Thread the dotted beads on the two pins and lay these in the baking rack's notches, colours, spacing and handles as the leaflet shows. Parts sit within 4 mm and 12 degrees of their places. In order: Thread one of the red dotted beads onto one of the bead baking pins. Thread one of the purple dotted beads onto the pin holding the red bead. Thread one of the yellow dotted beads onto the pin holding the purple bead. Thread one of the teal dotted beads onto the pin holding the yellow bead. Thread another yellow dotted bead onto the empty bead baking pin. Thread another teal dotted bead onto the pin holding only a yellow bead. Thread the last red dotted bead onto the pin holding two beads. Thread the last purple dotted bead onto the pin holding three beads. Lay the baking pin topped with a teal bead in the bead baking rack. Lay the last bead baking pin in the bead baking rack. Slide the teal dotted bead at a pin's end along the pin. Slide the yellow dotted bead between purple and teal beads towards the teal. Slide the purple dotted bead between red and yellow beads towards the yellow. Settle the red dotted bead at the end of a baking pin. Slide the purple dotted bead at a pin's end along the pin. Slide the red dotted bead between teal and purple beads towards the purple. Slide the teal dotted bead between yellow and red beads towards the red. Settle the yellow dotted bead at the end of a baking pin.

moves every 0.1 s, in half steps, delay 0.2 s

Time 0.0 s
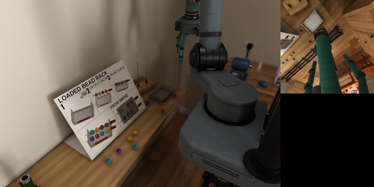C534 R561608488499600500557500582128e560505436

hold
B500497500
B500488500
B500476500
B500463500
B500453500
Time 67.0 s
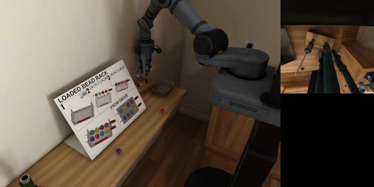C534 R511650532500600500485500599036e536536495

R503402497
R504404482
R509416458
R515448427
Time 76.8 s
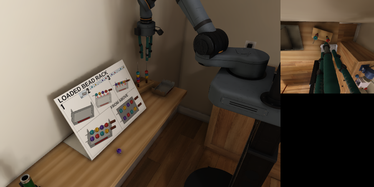C534 R511622527499600500485500599036e542522485

R494494394
R492498395
R491502394
R486508395
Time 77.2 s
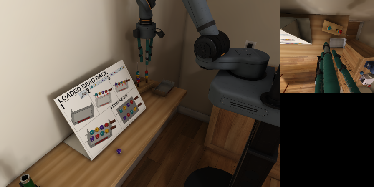C534 R509619504499600500485499599036e544514468

R481514395
R478522398
R474528402
R472534404
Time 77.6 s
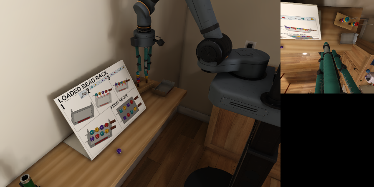C534 R506621481500600500485500599036e543510453

R469538406
R465542408
R465544411e466526449
R465546411
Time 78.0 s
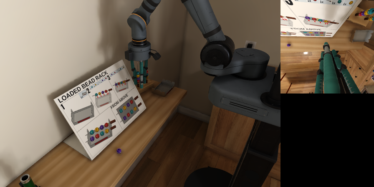C534 R500629461500600500485500599036e538512442

R465546411
R464546412
R461546415
R462546414
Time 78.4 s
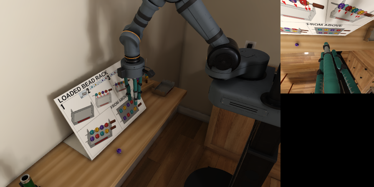C534 R492639441501600500485500599036e530518431

R464548412
R464548412
R462548416
R461548418
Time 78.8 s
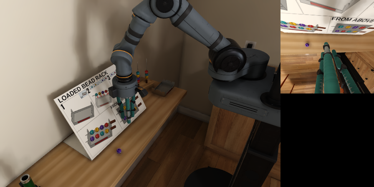C534 R484650422501600500485500599036e521527420

R467542426
R472536435
R479524456500500503500
R486514474
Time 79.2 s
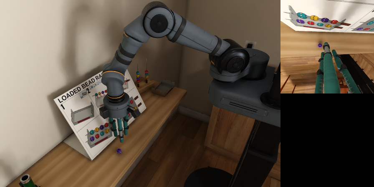C534 R477660405501600500485500599036e515538408

R493506490
hold
hold
hold
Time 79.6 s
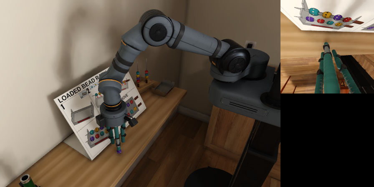C534 R475663399500600500485500599036e513543403

R500510500
R500524497
R499538496
R497544497
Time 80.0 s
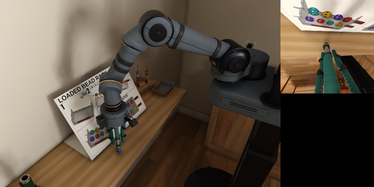C534 R475664399500600500485500599036e513543404

R499538499
R499528499
R499514499
R500504500
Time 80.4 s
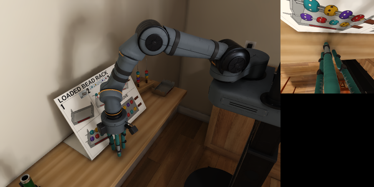C534 R475673399500600500485500599036e510550403

hold
hold
hold
R500500500500500500479
hold
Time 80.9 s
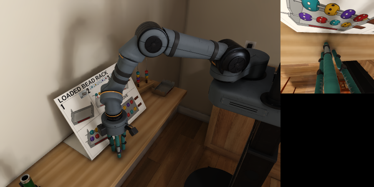C534 R475674399500600500485500599036e509551403

hold
hold
hold
hold
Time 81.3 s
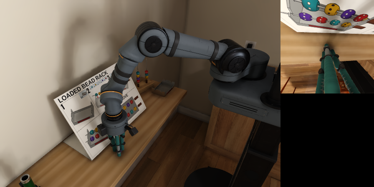C534 R475674399500600500485500599021e510551403

hold
R500500500500500500492
R500494500
R501484501
R504466510500500500504
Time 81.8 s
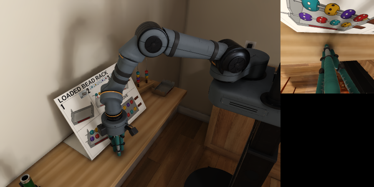C534 R475674399500600500485500599020e510551403

R508448526
R518440550
R526444575e525444548
R531448588e527450555
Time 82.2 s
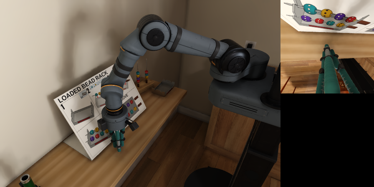C534 R475667401499600500485500599019e512545405

R533450591
R533450594
R531452594
R531456594
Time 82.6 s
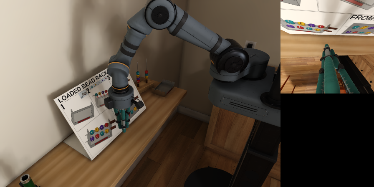C534 R481655419499600500485500599019e518533416

R531458594500500497500
R531458596
R531458596
R529462598
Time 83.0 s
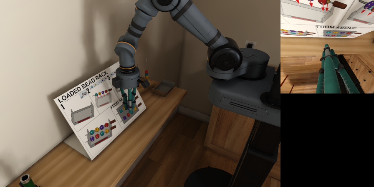C534 R488645439499600500485500599019e524523430

R529464598
R529466598
R529466601
R526466601
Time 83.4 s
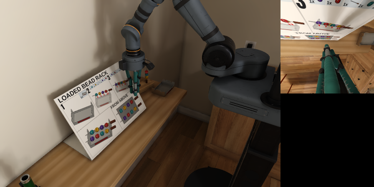C534 R494636460499600500485500599019e531518443

R523468601e522498551
R523468601
R523468601
R523468603
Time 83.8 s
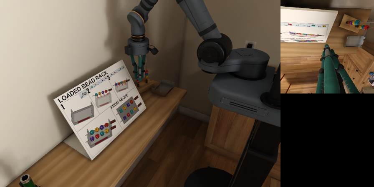C534 R500628482499600500485500599019e537515455

R523470603
R522470602
R521470603
R519474596
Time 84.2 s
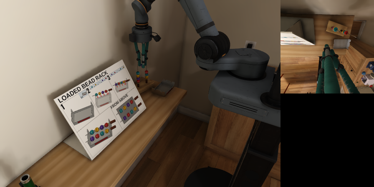C534 R505621505500600500485500599019e540516468

R518476586
R514480568
R510488544
R503494523
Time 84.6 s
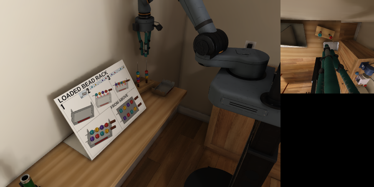C534 R509615525500600499485501599019e543518482

R500498508
hold
hold
R501508499
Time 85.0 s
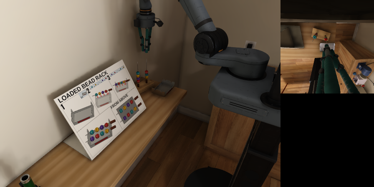C534 R511614532500600500485500599019e544520486

R503520500
R501530501
R500536500
R500536500
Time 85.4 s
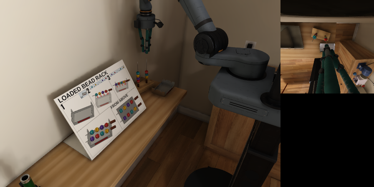C534 R511616532500600500485500599019e544520487

R500532500
R500528500
R500532500
R500544500
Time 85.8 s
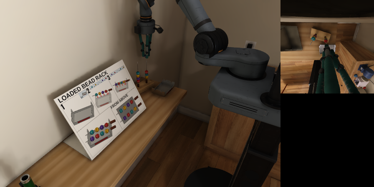C534 R511623532500600500485500599019e542523488

R500558500
R499562501
R499560501e486534511
R500546500
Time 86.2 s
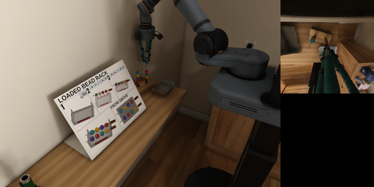C534 R511633532500600500485500599019e540527491

R499528499501500501516
R499512499
hold
hold
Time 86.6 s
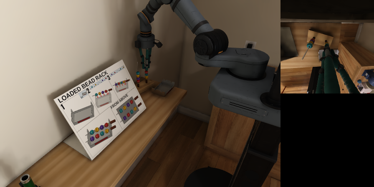C534 R511643532500600500485500599020e538533493

hold
hold
hold
hold
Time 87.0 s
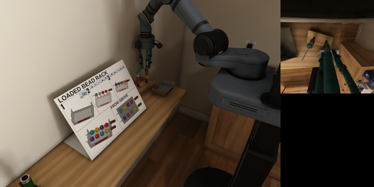C534 R511643532499600500485500599036e538533493

R500490500
R500476500
R503452500
R501432499
R501416496499500499500
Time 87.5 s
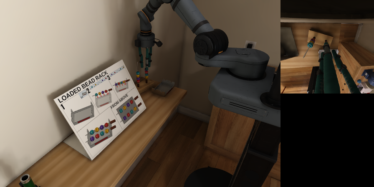C534 R511640532499600500485500599036e538531492

R503410492500504500488
R501436490497522511500
R501470487494542523500
R499490490493552527500
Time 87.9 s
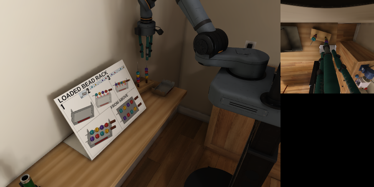C534 R511622531498600501488499599031e543523487

R497492491493556530500
R497492489493554530500
R500490486494554528500
R500492486494554528500
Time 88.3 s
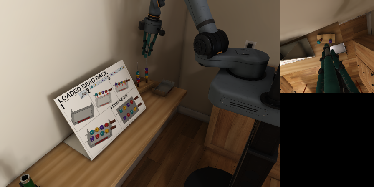C534 R511619529477597501526506596024e550517483

R499494487494554528500e524490459
R496496487494552528500
R497498486493552530500
R500500486484548532500
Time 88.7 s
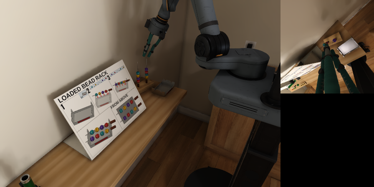C534 R511617526459591510560519578024e557513476

R499500484474542537500
R496502487471538539500
R496504487470536541500
R496502487471536539500
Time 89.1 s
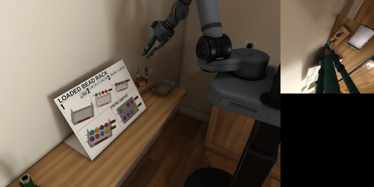C534 R511617523442580515574545550024e561514472

R494502489471538539500
R496502493471538539500
R496504496471538539500
R497504497470536541500
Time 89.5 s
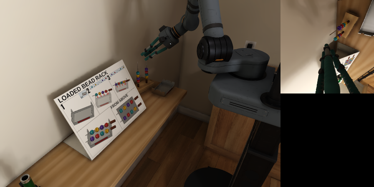C534 R510618521425563519566574516024e567519477

R497506497470534541500
R497518494470526544500
R493534490470516549500
R493550493471510554500
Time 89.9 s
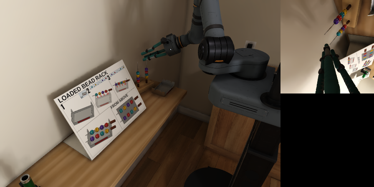C534 R510619520415544528541590484024e572528483

R494560497471510554500
R494562500474508548500
R493558501479508541500
R494542500484506527500
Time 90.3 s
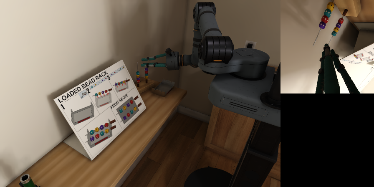C534 R509631518406515530502592462024e578556497

R496524499490504515500
R500510500
hold
hold
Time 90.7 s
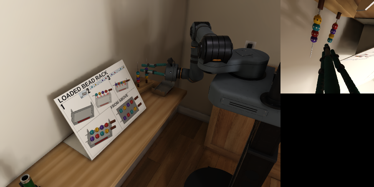C534 R507639518405500532484587453024e578579501

hold
R491502503500500500500
R483502508
R474502511
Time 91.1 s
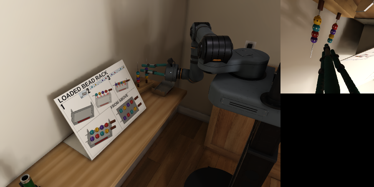C534 R507639519405500533484587453024e578579501

R470500513
R473500510
R479500507
R489500503
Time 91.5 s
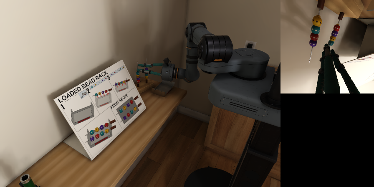C534 R502639521405500532484587453024e572580501

R496500501500500500476
hold
hold
hold
